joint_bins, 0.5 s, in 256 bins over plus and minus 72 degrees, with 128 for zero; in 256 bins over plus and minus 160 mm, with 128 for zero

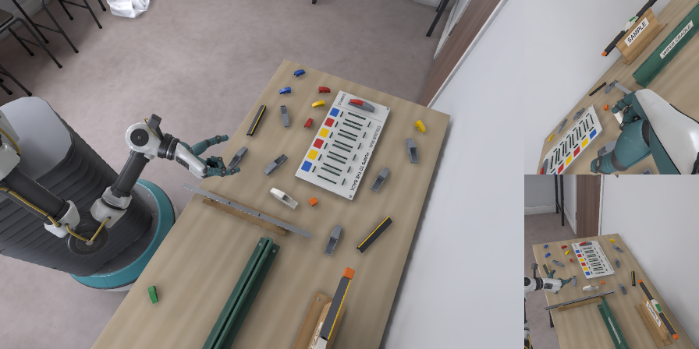R joints 4 27 120 -37 -81 151, 468 -466 141, 91 -32 -26, -36 -91 -17, 56, tips 15 -3 124, 15 92 125, 6 44 75, -10 40 67, -22 39 60. Torso joints 241. Base. Camera 278 -841 825, 28 36 -89, 74 -67 -4

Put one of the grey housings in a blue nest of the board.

115 151 134 166 140 96 68 128 142 128 128 118 128 128 128 128 128 128 128 128 128 128 128 128 128 128
